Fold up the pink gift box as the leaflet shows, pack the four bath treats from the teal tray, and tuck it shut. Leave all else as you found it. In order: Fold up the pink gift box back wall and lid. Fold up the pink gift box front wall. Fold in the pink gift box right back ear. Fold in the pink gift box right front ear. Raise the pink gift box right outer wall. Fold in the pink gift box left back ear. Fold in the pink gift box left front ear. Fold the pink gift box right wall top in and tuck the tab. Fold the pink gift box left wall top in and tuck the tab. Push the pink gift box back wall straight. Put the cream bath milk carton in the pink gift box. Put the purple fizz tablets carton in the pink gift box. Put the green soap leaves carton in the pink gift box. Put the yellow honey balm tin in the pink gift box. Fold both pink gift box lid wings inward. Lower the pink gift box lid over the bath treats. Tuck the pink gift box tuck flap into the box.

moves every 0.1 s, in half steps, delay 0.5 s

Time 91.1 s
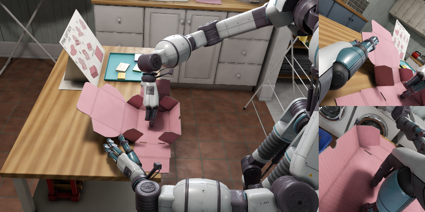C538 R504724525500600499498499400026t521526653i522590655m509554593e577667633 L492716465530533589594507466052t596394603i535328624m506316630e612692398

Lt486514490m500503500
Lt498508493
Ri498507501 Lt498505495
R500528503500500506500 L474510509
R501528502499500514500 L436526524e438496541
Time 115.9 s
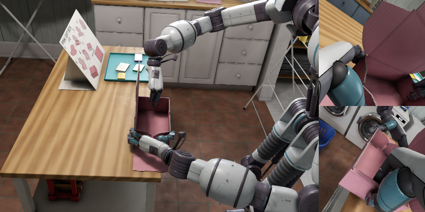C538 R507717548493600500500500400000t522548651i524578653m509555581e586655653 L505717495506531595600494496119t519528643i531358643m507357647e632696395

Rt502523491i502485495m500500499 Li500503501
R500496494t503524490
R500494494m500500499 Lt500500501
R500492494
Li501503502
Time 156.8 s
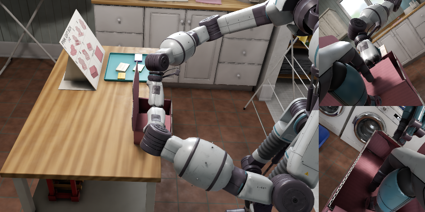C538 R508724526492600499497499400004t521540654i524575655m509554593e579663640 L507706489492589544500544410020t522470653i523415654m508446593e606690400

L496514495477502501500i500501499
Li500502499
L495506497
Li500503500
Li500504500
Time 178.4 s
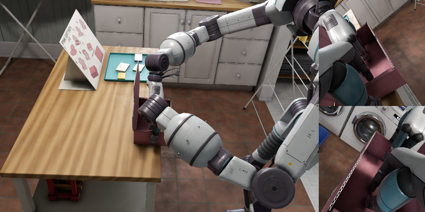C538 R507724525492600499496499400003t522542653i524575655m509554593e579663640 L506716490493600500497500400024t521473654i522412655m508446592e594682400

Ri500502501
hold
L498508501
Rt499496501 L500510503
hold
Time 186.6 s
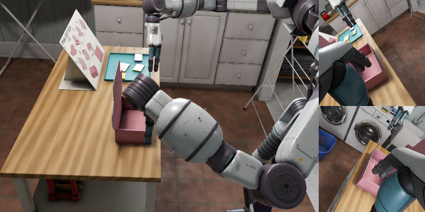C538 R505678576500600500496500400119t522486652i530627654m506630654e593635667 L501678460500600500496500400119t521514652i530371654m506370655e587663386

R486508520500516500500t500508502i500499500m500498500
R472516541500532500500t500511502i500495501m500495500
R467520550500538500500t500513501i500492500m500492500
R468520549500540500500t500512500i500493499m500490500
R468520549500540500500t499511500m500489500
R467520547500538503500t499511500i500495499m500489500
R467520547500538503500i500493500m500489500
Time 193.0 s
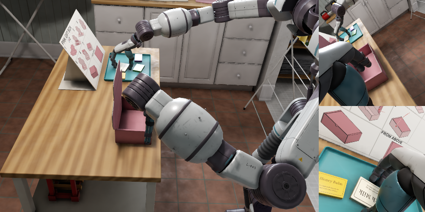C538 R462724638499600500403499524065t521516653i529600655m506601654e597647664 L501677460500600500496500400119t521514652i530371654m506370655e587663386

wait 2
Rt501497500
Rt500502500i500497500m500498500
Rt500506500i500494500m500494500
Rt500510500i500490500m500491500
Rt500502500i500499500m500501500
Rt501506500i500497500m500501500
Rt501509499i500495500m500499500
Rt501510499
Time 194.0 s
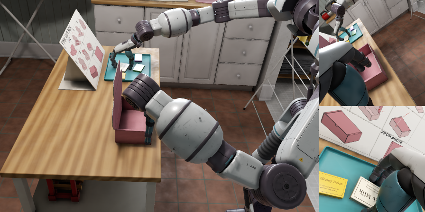C538 R461724638499600500403499524064t521516653i530600654m506599654e597647664 L501678460500600500496500400119t521514652i530371654m506370655e587663386

Ri500494499
Rt500508499i500493499m500496499
hold
hold
Rm500497500
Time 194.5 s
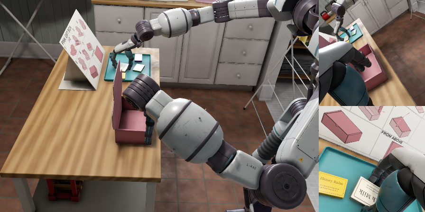C538 R461724638499600500403499524053t521522653i530595655m506596654e597647664 L501678460500600500496500400119t521514652i530371654m506370655e587663386

R501504502
R501490502
R500474500
R499460498
R500464500
hold
R502498499
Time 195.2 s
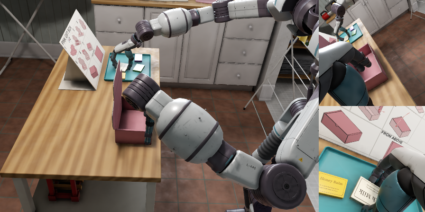C538 R462723638500600500403500524052t521522653i530594654m506595655e597647664 L501678460500600500496500400119t521514652i530371654m506370655e587663386

L498502501
hold
hold
hold
R503502500
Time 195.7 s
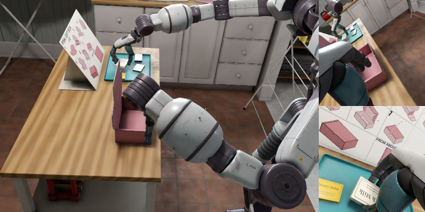C538 R462717638500600500403500524052t521522653i530594654m506595655e597645666 L501677460500600500496500400119t521514652i530371654m506370655e587663386

hold
hold
hold
hold
hold
hold
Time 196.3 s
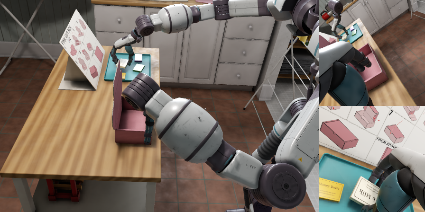C538 R462717638500600500403500524052t521522653i530594654m506595655e597644666 L501677460500600500496500400119t521514652i530371654m506370655e587663386

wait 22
R500492500
R502454496
R506416489500496500500
R522418468500484500500
R540448442500472500500e521470524
R548478427499466498500
R549490426499466498500
R549498426499466498500
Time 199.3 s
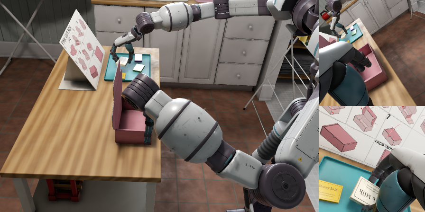C538 R462708637500600500403500523052t521522653i530594654m506595655e598641668 L501677460500600500496500400119t521514652i530371654m506370655e587663386

R551500424499464498500
R549498423499464498500t501509499m500497499
R551498424499464498500
R551498424499464498500
R551498424499466498500e503494503
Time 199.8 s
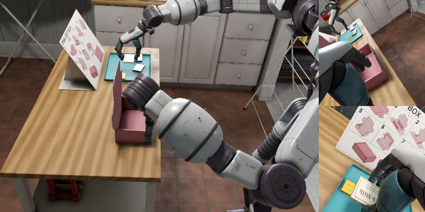C538 R474701619499600501400499494052t521522653i530594654m506595655e604637673 L501678460500600500496500400119t521514652i530371654m506370655e587663386

R548498424497466497500e497494500
R544500422497464497500
R536500419497464500500
R527500418499466498500
R516498417499466498500
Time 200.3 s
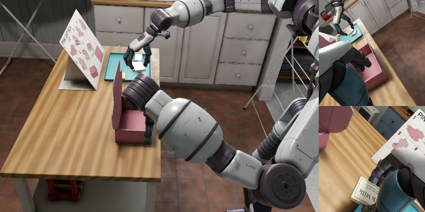C538 R488700599499600501407500462052t521522653i530594654m506595654e607636674 L501678460500600500496500400119t521514652i530371654m506370655e587663386

R506500415499464498500
R498502415499464498500
R491500413499466498500e439520455
R485498412500466500500e435518450
R485500412500466500500e437518446
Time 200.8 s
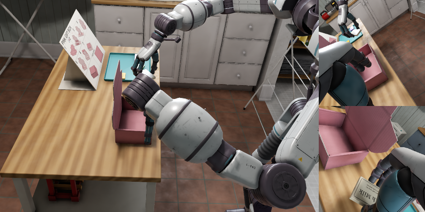C538 R497699578499600500424500435052t521522653i530594654m506595654e601639671 L501677460500600500496500400119t521514652i530371654m506370655e587663386

R486500411499466498500e438520440
R486498411499464498500e438518437
R488502413500464500500e438518435
R486502414498466501500e441516432
R485498412498466501500e441512426
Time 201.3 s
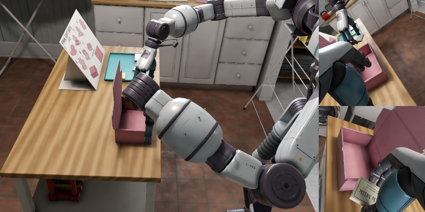C538 R495700554500600500450500414052t521522653i530594654m506595654e586644658 L501678460500600500496500400119t521514652i530371654m506370655e587663386

R486502414500468500500e443510422
R490522424500472500500e454516426
R492542438500476500500e469522437
R494562466500486500500e487528458
R499576490e504532478
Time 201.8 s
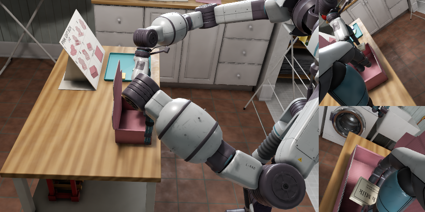C538 R491700531500600500481500402052t521522653i530594654m506595654e569649640 L501677460500600500496500400119t521514652i530371654m506370655e587663386

R501576502e512530490
R501560502
R501550502
R500536500
R500520500
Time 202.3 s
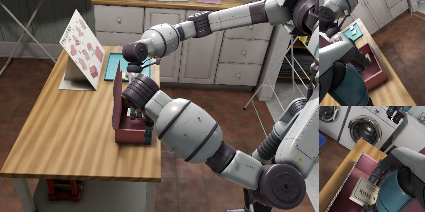C538 R489713517501600500498500400052t521522653i530594654m506595654e562655625 L501678460500600500496500400119t521514652i530371654m506370655e587663386

hold
hold
hold
hold
hold
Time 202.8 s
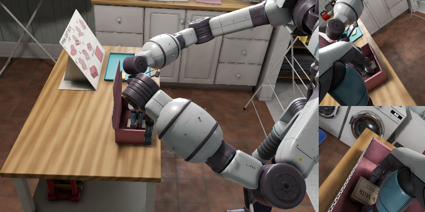C538 R489724517500600500498500400052t521522653i530594654m506594654e564660623 L501677460500600500496500400119t521514652i530371654m506370655e587663386

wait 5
Rt501504500i500497500m500499500
Rt500501500i500499500m500499500
Rt500499500i500501500m500501500
hold
Rt500499500i500502500m500502500
Rt500498500i500502500m500502500
Rt500495500i500505500m500505500
Rt500494500i500506500m500506500
Rt500494500i500506500
Rm500504500
Rt500497500i500503500
R500502500
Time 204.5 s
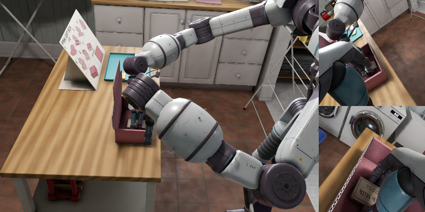C538 R489724517500600500498500400055t521520653i530596654m506597654e564660623 L501678460500600500496500400119t521514652i530371654m506370655e587663386

Rm500501500
Rt500499500i500501500m500500501
R500484500t501500500m500501500
R500456500t501505500i500497500m500499500
R498426501t501509500i500494500m500498500
R498408501t501513499i500492500m500496500e485458516
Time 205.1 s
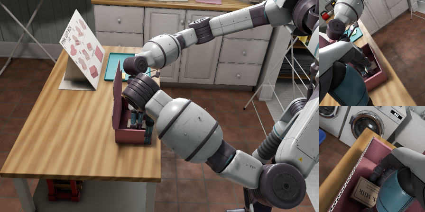C538 R489724517500600500498500400067t521515653i530602654m506602654e564660623 L501677460500600500496500400119t521514652i530371654m506370655e587663386

R500412516500504500500t500498500i500500501m500500501
R503428540500514500500t499493500m500500501
R505458564499524498500i500504500
R506482580499530498500m500499500
R507498587499534498500
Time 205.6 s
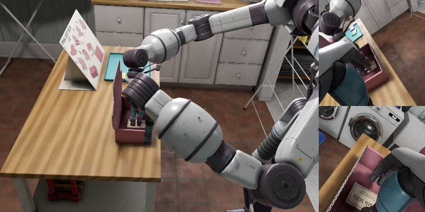C538 R489710518500600500498500400056t522522653i530597654m506600654e562654626 L501677460500600500496500400119t521514652i530371654m506370655e587663386

R505500588500534500500e553484570
R504498587500534500500e553478568
R505500585500532500500
R507502587500532500500
R507502587502534499500
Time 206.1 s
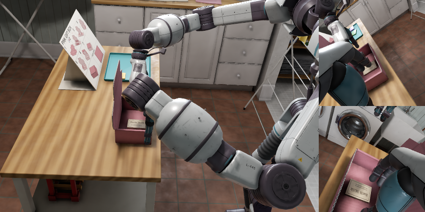C538 R490700535500600500475500403064t521516653i530600654m506600655e571649642 L501678460500600500496500400119t521514652i530371654m506370655e587663386

R506502590502534499500
R503500592500532500500
R502502597500532500500
R498504605500532500500e555470545
R495504610500530500500e552466542
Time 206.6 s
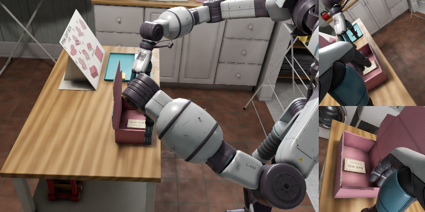C538 R492700558500600500446500416064t521516653i530600654m506600655e586644659 L501677460500600500496500400119t521514652i530371654m506370655e587663386

R491502611501530502500
R491504611501528502500
R489504613500526500500
R489506613502526499500
R488504611502526499500
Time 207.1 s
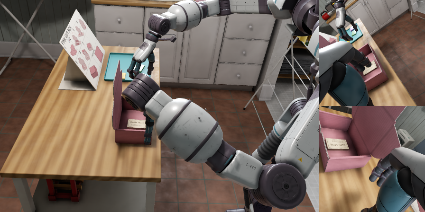C538 R491700585500600499424500435064t521516653i530600654m506600655e601637671 L501677460500600500496500400119t521514652i530371654m506370655e587663386

R488504611501528502500
R488506611501528502500e529476518
R489504613500526500500e523476514
R489504613500526500500
R489504613503526500500
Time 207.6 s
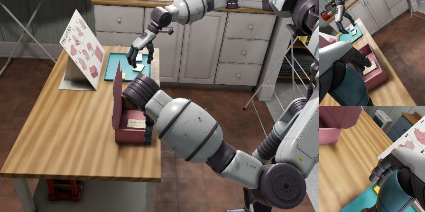C538 R488701615500600500410500457064t521516653i530600654m506600655e613631678 L501677460500600500496500400119t521514652i530371654m506370655e587663386

R491506611503526500500
R488510608501526502500
R488522603501524502500
R493546575503518500500
R496568538503510500500
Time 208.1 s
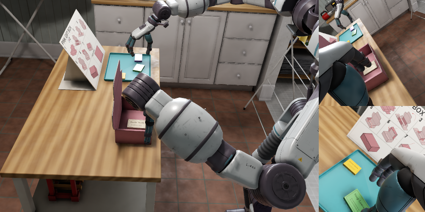C538 R485702646500600499402500480064t521516653i530600654m506600655e619626681 L501677460500600500496500400119t521514652i530371654m506370655e587663386

R499566511
R500536500
hold
hold
R502502499500500500500
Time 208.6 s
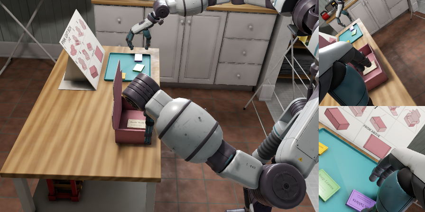C538 R483711668500600499400500499064t521516653i530600654m506600655e619629681 L501677460500600500496500400119t521514652i530371654m506370655e587663386

hold
hold
hold
hold
R499498498
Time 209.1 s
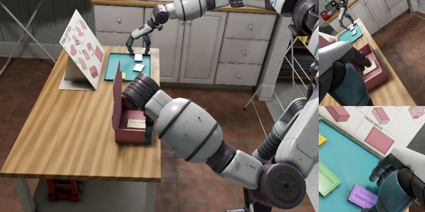C538 R483715668500600500400500499064t521516653i530600654m506600655e619630680 L501677460500600500496500400119t521514652i530371654m506370655e587663386

hold
hold
hold
hold
hold
hold
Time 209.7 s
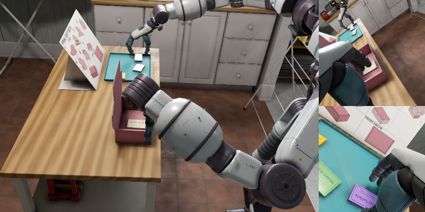C538 R483715668500600500400500499064t521516653i530600654m506600655e619630680 L501677460500600500496500400119t521514652i530371654m506370655e587663386

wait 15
R501522502500504500500t500503500i500498500m500497499e496502498
R501544502500508500500t500502500i500499500m500499499e492510494
R500548500500506500500t500508500i500495500m500497499
R498536501t500501500i500499500m500499500
R500522500t500501500i500499500
Rt501509499i500494500m500496500
Rt501511499i500493500
Rt501511499
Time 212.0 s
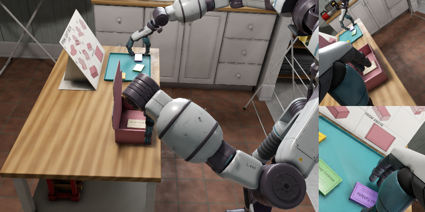C538 R483721668500600500400500502061t521517653i530599654m506598654e617632679 L501678460500600500496500400119t521514652i530371654m506370655e587663386

Rt500503500m500498500
Rt499498501i500497500m500498500
Rt499494501i500500501m500499500
hold
hold
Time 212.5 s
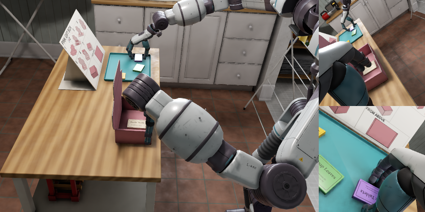C538 R482724668499600500400499503045t522528652i530594654m506594654e617633679 L501678460500600500496500400119t521514652i530371654m506370655e587663386

Rt500495500i500502499m500503500
Rt500503500i500497499m500498500
Rt500507499i500494499m500496500
Rt500510499i500492499m500494499
hold
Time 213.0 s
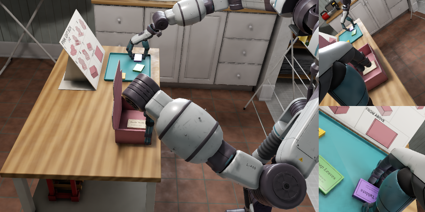C538 R483724668499600500400499503048t522525653i530593655m506593654e617633679 L501678460500600500496500400119t521514652i530371654m506370655e587663386

Ri500494499
hold
Rm500497500
hold
hold
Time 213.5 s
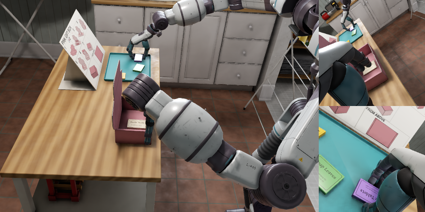C538 R483724668499600500400499503042t521528653i530591654m506590654e617633679 L501678460500600500496500400119t521514652i530371654m506370655e587663386

hold
R503502500
R503486500
R500472500t501507499
R497460500
R500466500
hold
R500496500
hold
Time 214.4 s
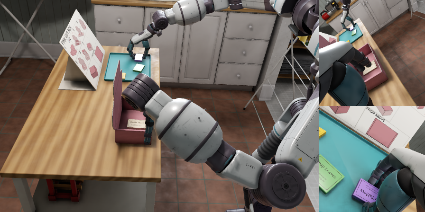C538 R483721668500600500400500503041t521528653i530590654m506590654e618632680 L501677460500600500496500400119t521514652i530371654m506370655e587663386

hold
hold
hold
hold
hold
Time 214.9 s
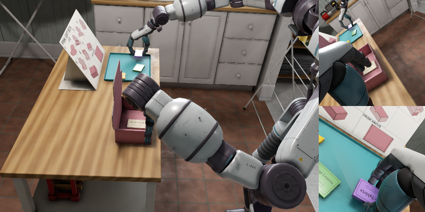C538 R483717668500600500400500503041t522528653i530590654m506590654e618630680 L501677460500600500496500400119t521514652i530371654m506370655e587663386

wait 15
Rt500508499i500495500m500497499
hold
hold
hold
hold
hold
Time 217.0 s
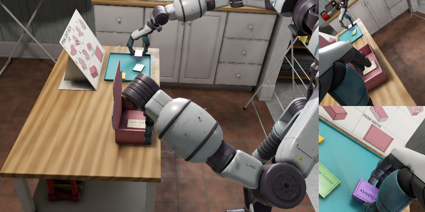C538 R483717668500600500400500503041t522528653i530590654m506590654e618630680 L501677460500600500496500400119t521514652i530371654m506370655e587663386

hold
R500456497
R501416489500498500500
R505414456500490500500
R510448420499480498500
R510476399500476500500
R509490391500474500500e490500498
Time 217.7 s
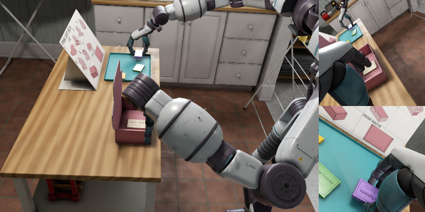C538 R483714668500600500400500503041t521528653i530589655m506590654e619629681 L501678460500600500496500400119t521514652i530371654m506370655e587663386

R511498387499472498500e482506494
R511498387499472498500e479512491
R511498387499472498500e477516488
R511496387499472498500e474518485
R511500385499472498500e470520484
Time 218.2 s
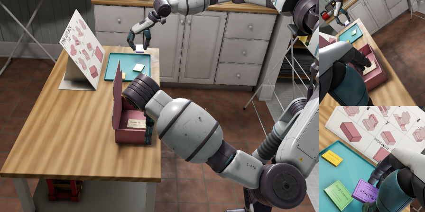C538 R485701648499600501401499486041t521528653i530589655m506590654e620626682 L501678460500600500496500400119t521514652i530371654m506370655e587663386

R511500387497472500500
R511500387497472500500
R511496387500474500500
R511496387500474500500
R511498387499472498500
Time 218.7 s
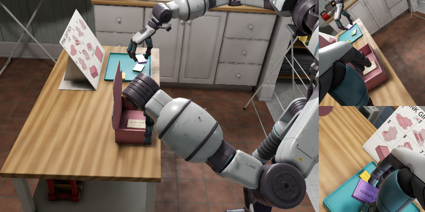C538 R488700617500600501408500461041t521528653i530589655m506590654e613630679 L501677460500600500496500400119t521514652i530371654m506370655e587663386

R508498387499468498500e447524464
R505500390499468498500e445522461
R500498397497468500500e443522459
R498500403497466500500e445524455
R496500410500466500500e445522452
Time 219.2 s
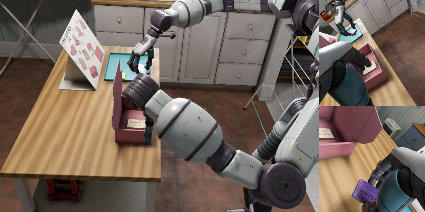C538 R491700587500600500421500439041t521528653i530589655m506590654e602637672 L501677460500600500496500400119t521514652i530371654m506370655e587663386

R495498415500466500500e445518449
R495502415500468500500e446518447
R493500416500468500500e446516444
R495498415499466498500e445514439
R495500415499466498500e445514437
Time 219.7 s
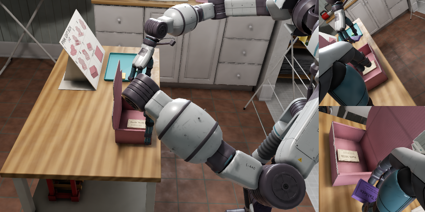C538 R491699560500600500444500417041t521528653i530589655m506590654e587643660 L501677460500600500496500400119t521514652i530371654m506370655e587663386

R495500415500468500500e447512432
R493502416500468500500e448510431
R494510420498470501500
R498532430500472500500
R497552457500482500500
